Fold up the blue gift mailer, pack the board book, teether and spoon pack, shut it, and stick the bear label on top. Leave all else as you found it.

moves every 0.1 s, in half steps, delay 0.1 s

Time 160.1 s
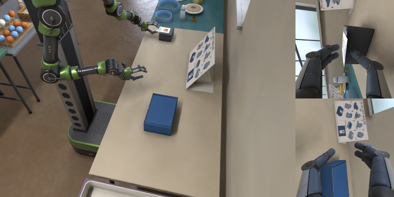C550 R488768526588531535536407490048t500467646i512532646m488532646e360733492 L516797698596509474492600502027t500523645i512479646m488478646e435724649

Lt500495500
Lt500495500i500505500m500504500
Lt500495500i500505500m500504500
Lt500495500m500504500
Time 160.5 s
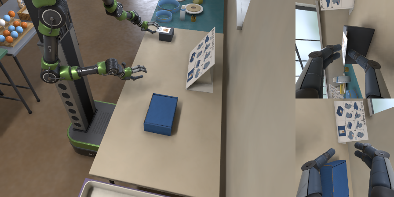C550 R488768526588531535536407490048t500467646i512532646m488532646e360733492 L516797698596509474492600502016t500516646i512484647m488483646e435724649

Lt500495500i500505500m500504500
Lt500495500i500505500m500504500
Lt500495500i500505500m500504500
Lt500495500i500505500m500504500
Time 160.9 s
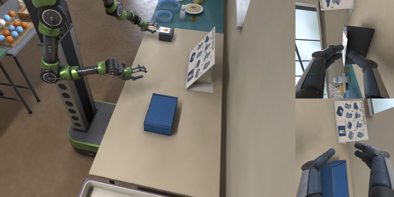C550 R488768526588531535536407490048t500467646i512532646m488532646e360733492 L516797698596509474492600502005t500510646i512490647m488487646e435724649

Lt500495500i500505500m500504500
Lm500504500
Li500501499m500504500
Lt500499499m500505500
